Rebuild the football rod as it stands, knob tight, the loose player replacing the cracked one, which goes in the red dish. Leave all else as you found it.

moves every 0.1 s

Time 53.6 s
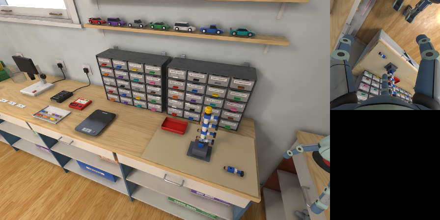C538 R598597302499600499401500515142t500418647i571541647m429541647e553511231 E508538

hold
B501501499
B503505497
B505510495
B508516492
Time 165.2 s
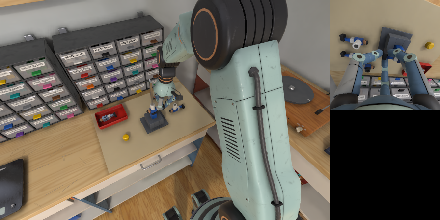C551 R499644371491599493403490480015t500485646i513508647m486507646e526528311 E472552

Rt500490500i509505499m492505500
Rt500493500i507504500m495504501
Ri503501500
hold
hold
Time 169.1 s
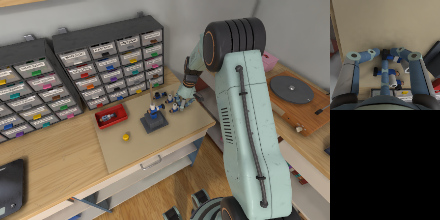C551 R526667390489599494403488477027t500478646i519510646m482510647e536545330 E472552

Rt500503501i496498501m504497500
Rt500504500i496498500m504498500
Rt500505500i495498500m504498500
Rt500505500i495497500m504498500
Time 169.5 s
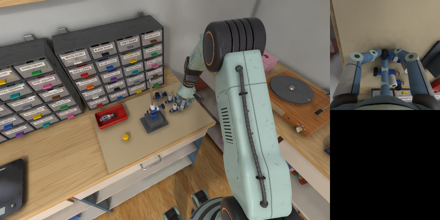C551 R526667390489599494403488477017t500483646i515508647m486508647e536545330 E472552

Rt500505500i495498500m504498500
Rt500505500i495497500m504497500
Rt500501500i498499499m502499499
Rt500506497i491495495m508495495
Rt500511493i484491489m515492490
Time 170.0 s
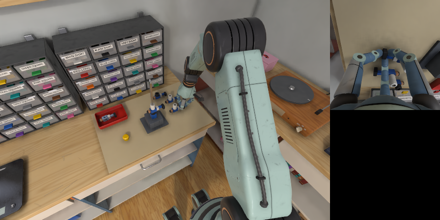C551 R526667390489599494403488477013t500485647i513507647m488507647e536545330 E472552

Rt500515491i480488486m520489487
Rt500514492i481489487m519490488
Rt500513493i481489488
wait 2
R500494500
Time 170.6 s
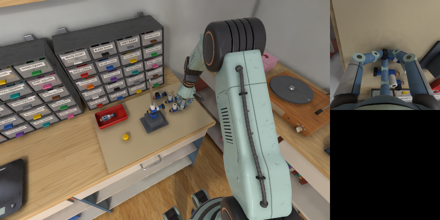C551 R526667390489599494403488477010t500487646i512507646m489506646e536545330 E472552

R500487500
R500477500
R499468499
R496459497
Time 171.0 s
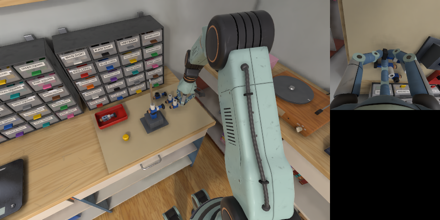C551 R526657390489599494403488477010t500487646i512507646m489506646e537540326 E472552

R492454494
R489452492
R487452491
R487451491
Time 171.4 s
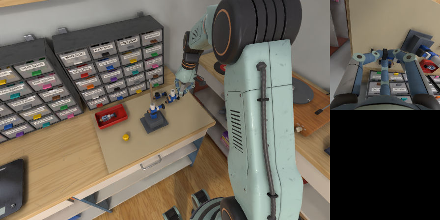C551 R521636387490599495403489477010t500487646i512507646m489506646e536529315 E472552

R486450491m519492488
R486451490
R486451490499500499500
R486450491
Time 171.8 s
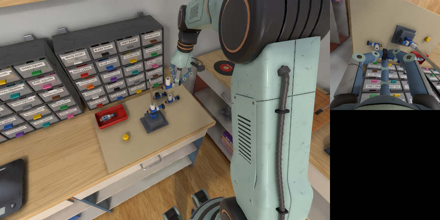C551 R515614383490599494403489477010t500487646i512507646m489506646e535521305 E472552

R487451491
R485453489
R483458488
R481468487500499500500
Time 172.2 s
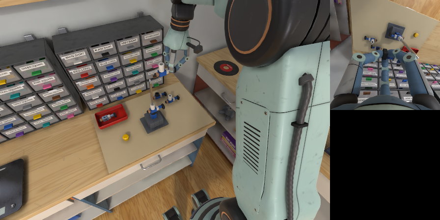C551 R508594378491599494403490477010t500487646i512507646m489506646e534517298 E472552

R479479486
R480494486
R482504488499500500500
R488510493
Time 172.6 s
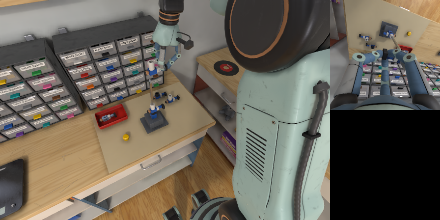C551 R500589372491599494403490476010t500487646i512507646m489506646e533515294 E472552

R494511497
R499508499
hold
hold
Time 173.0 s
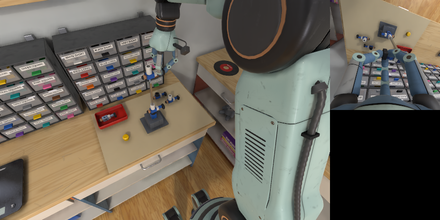C551 R498593371491599494403490476010t500487646i512507646m489506646e532516294 E472552

hold
R500502500
R500505501
R500506501500501500500
R500506500
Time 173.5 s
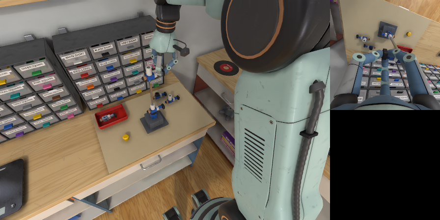C551 R498594372491599494403490477010t500487646i512507646m489506646e532516294 E472552

R500506499
R500505500
R500503500
hold
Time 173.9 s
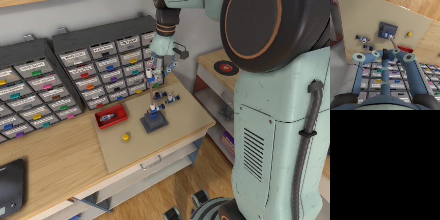C551 R498597371491599494403490477010t500487646i512507646m489506646e532516294 E472552

hold
R500504500
R500508501
R500512501
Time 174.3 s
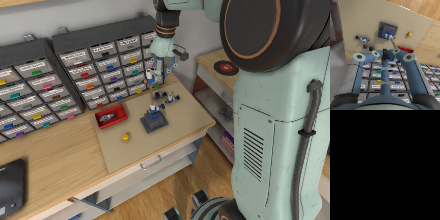C551 R498598371491599494403490477010t500487646i512507646m489506646e532516295 E472552

R500514500
R500515500
R500517500
R500524500
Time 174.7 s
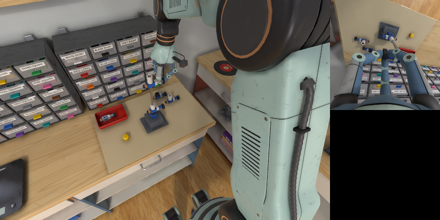C551 R498605371491599494403490477010t500487646i512507646m489506646e531517296 E472552

R500529501
R500532501
R500532500
R500531500
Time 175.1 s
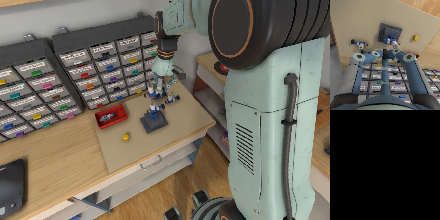C551 R498619372491599494403490477010t500487646i512507646m489506646e530520300 E472552

R500530500
R500524501
R500517500m519493489
R500512500500500500500
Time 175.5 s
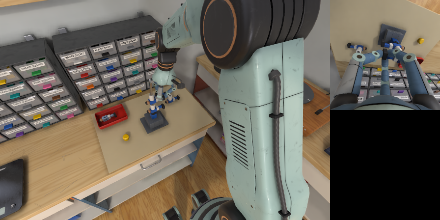C551 R498630372491599494403490477010t500487646i512506646m489506646e529522304 E472552

R500508500
hold
R500501500
hold
hold
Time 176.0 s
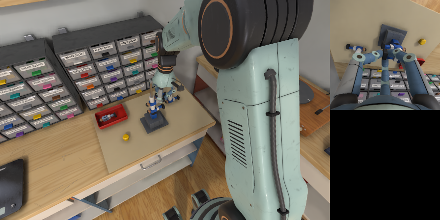C551 R498632372491599494403490477010t500487646i512506646m490506646e528523305 E472552

Rt500507497i490495495m510496495
Rt500501500i499500500m501500500
Rt500498500i502501500m498501500
Rt500496500i503502500m497502500
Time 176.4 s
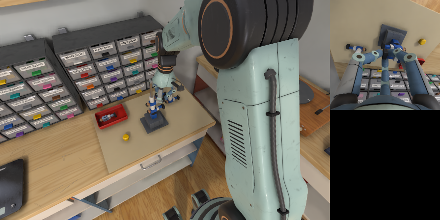C551 R498632372491599494403490477014t500485646i514508647m488507646e528523305 E472552

Rt500491499i508504499m492505499
Rt500491500i509505499m491505500
Rt500494501i506504500m493504501
Ri502502500
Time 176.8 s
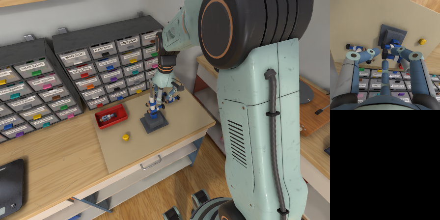C551 R498632372491599494403490477032t500476647i521512646m480512647e528523305 E472552

hold
hold
R500494500
R501487500
R505479502
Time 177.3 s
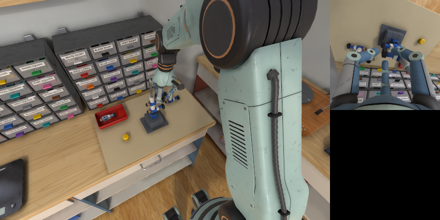C551 R498629372491599494403490477032t500476647i521512646m479512647e529522304 E472552

R509475505
R512484510
R513497515
R514512523
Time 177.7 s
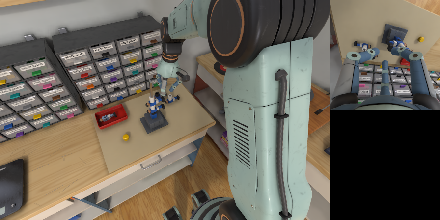C551 R503622376491599494403490477032t500476647i521512646m479512647e531522304 E472552

R515525529
R517533532500500501500
R519536535
R520536536
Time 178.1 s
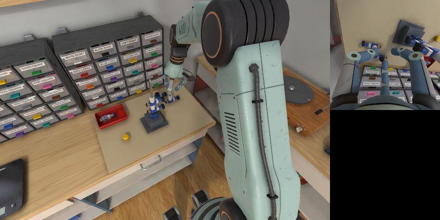C551 R511636390490599493403489477032t500476647i521512646m479512647e532532318 E472552

R519535535501500500500
R517532532
R514528527
R509520519501500501500
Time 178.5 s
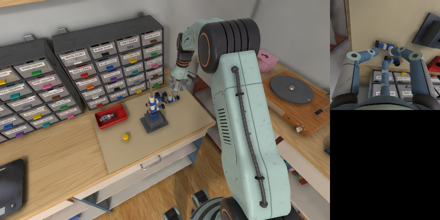C551 R518650403490599493403489477032t500476647i521512646m479512647e534547331 E472552

R506511511
R503505505
hold
hold
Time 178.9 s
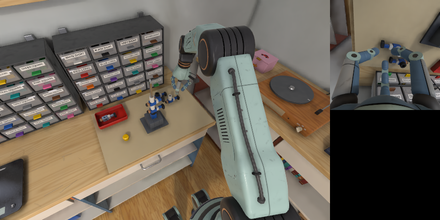C551 R520653407489599493403488477032t500476647i521512646m479512647e535551333 E472552

hold
R500504500
R500509500
R500517500
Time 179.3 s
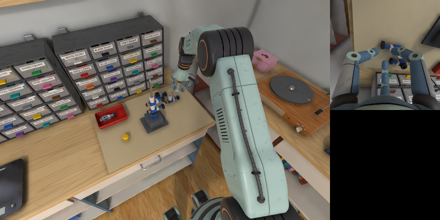C551 R520656407489599494403488477032t500476647i521512646m479512647e535551334 E472552

R500523500
R500523500
R500521500
R500516500
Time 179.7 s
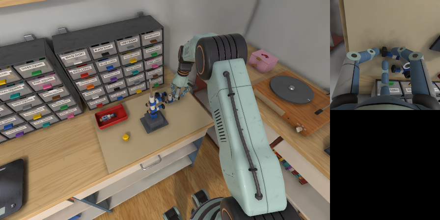C551 R520666407489599493403488477032t500476647i521512646m479512647e534556336 E472552

R500510500
R500504500
hold
hold
R500500500t500506500i497498501m505497500
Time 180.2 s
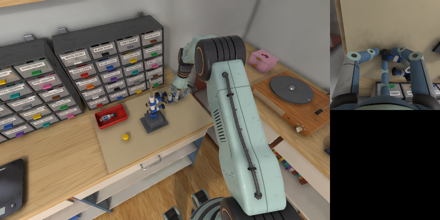C551 R520667407489599494403488477032t500476647i521512646m479512647e534558337 E472552

hold
Rt500506500i496498500
Rt500506500i495497500m505497500
Rt500505500i495497500m505497500
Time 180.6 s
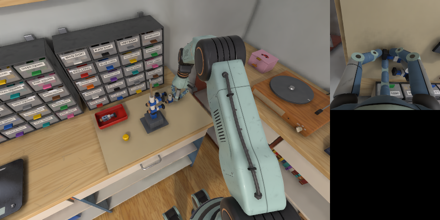C551 R520667407489599494403488477019t500484647i517510647m485509647e534558337 E472552

Rt500506500i495497500m505497500
Rt500506500i495497500m505497500
Rt500501499i498499499m502499499
Rt500506496i491495495m509495495
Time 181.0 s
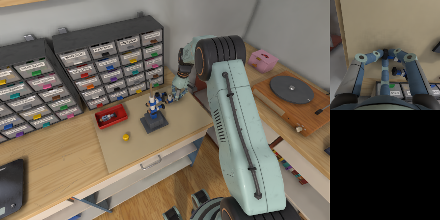C551 R520667407489599494403488477013t500487647i514508648m487508648e534558337 E472552

Rt500512493i485491490m515490490
Rt500516491i480488487m519488487
Rt500513494i484490491m516490490
Rt500510495i487492493m513493493
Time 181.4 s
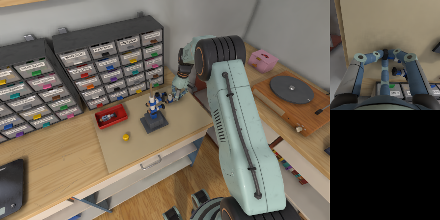C551 R520667407489599494403488477010t500488646i513508646m489506646e534558337 E472552

hold
hold
R500494500
R500487500
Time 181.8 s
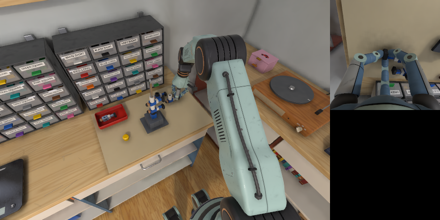C551 R520666407489599494403488477010t500488646i513508646m489507646e534557337 E472552

R500476499
R499465498
R496457494
R493453489500500499500
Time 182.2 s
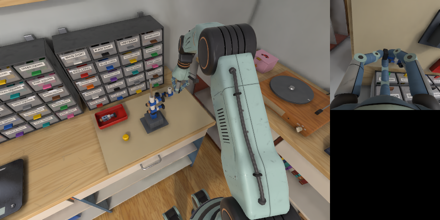C551 R519649405489599494403488477010t500488646i513508646m489507646e535549332 E472552

R491451485
R490451483t500511494i485491491m515491491
R490450482499501500500t500513493i484490490m516490490
R490451482t500514492i482489488m518489488
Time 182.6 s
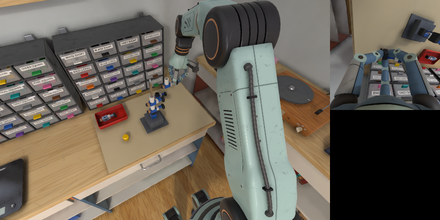C551 R514627397490599494403489478010t500488646i513508646m489507646e533535321 E472552

R490451482500501499500
R490450482
R490451483
R489451482499501500500
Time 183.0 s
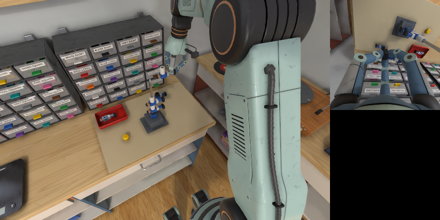C551 R510605390491599495403490479010t500489646i512507646m489506646e533525310 E472552

R488453480
R487458478499501499500
R485469475
R485482474
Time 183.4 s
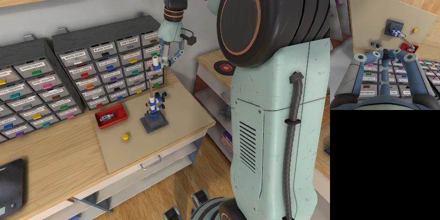C551 R504589379492600495402491480010t500489646i512507646m489506646e533519300 E472552

R485495475500501500500t500510495i488492493m512493493
R487504478
R492509486499501500500
R496511494
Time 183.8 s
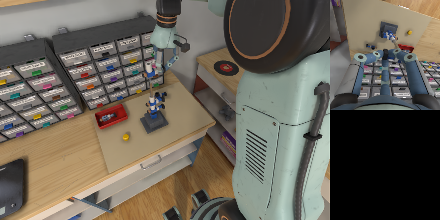C551 R499591372492600495402492482010t500488646i513508646m489507646e533515293 E472552

R499508499
hold
R500500500
hold
hold
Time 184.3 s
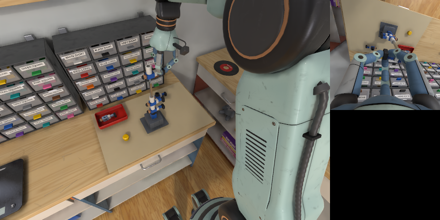C551 R499592371492600494402491482010t500488646i513508646m489507646e533515293 E472552

R500503501
R500505501501500501500
R500506500
R500506500
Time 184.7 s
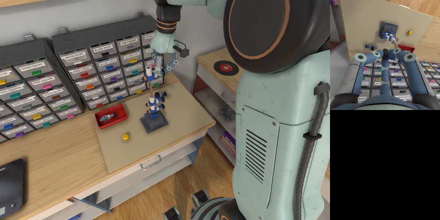C551 R499594371491600495402491481010t500488646i513508646m489507646e533515293 E472552

R499506500
R500506500
hold
R500501500
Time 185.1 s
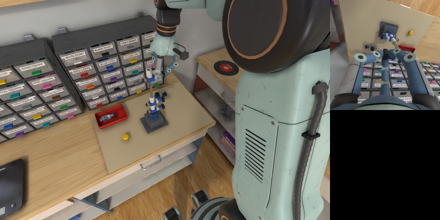C551 R499596372491600495402491481010t500488646i513508646m489507646e532515293 E472552

hold
hold
R500504500
R500509500
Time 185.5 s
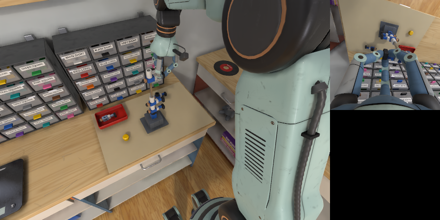C551 R499598372491600495402491481010t500488646i513508646m489507646e532516294 E472552

R500512501
R500514501
R500517500
R500520500
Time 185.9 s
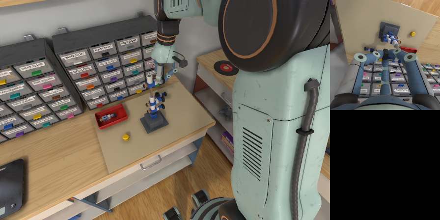C551 R499605372491600495402491482010t500488646i513508646m489507646e532516295 E472552

R500525501
R500529501
R500525500
R500519500
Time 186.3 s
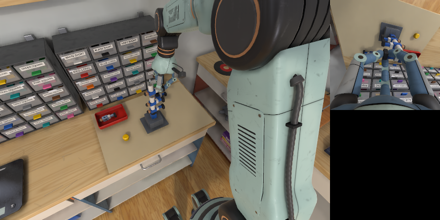C551 R499616372491600495402491482010t500488646i513508646m489507646e531518298 E472552

R500513500t500510495i488491493m512492493
R500509500
R500504500
hold
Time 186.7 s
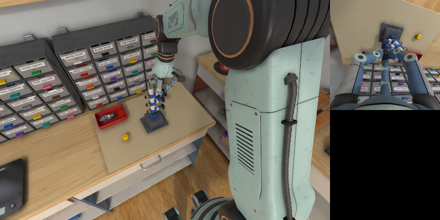C551 R499619372491600495402491481010t500488646i513507646m489507646e530519300 E472552

hold
Rt500508497i491493495m509494495
Rt500503499i497498499m503498499
Rt500499500i501501500m499501500
Rt500497500i503502500m497502500
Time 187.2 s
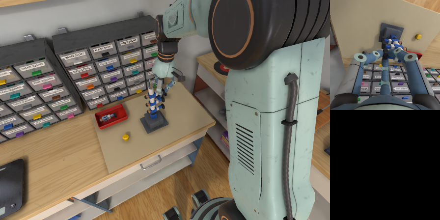C551 R499619372491600495402491482013t500487647i514508647m488507647e530519300 E472552

Rt500495499i504502499m496502499
Rt500489499i509505499m491505499
Rt500491500i507504500m493504500
Ri504502501
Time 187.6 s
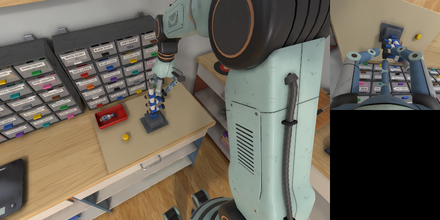C551 R499619372491600495402491482031t500477646i521512646m481511646e530519300 E472552

Ri500500501
hold
hold
R500495500
R501489500
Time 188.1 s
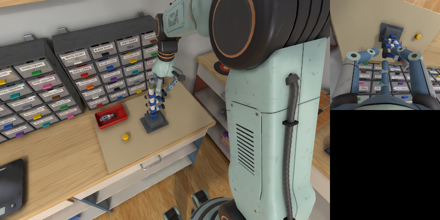C551 R499617372491600495402491482031t500476647i521512647m480512646e530519299 E472552

R504481502
R507476505
R509478511
R508483518
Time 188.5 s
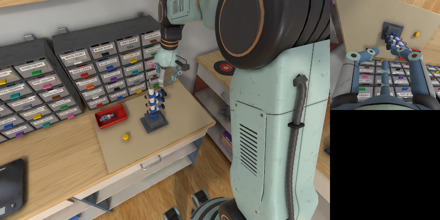C551 R502608376491600495402491482031t500476647i521512647m480512646e532518298 E472552

R504493526499499500500
R501503531
R499516534500499501500
R499528534
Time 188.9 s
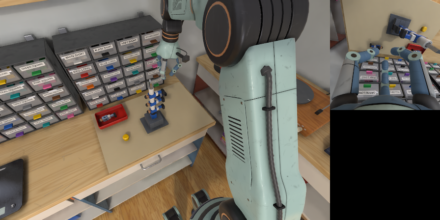C551 R502612389491599494403490480031t500476647i521512647m480512646e530525309 E472552

R499537531
R499542528501499501500
R499544526
R499543525
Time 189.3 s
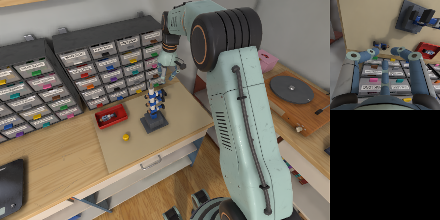C551 R502630401490599494403489479031t500476647i521512647m480512646e528538323 E472552

R499544525500499500500
R499543525
R499538522
R499531518501500501500
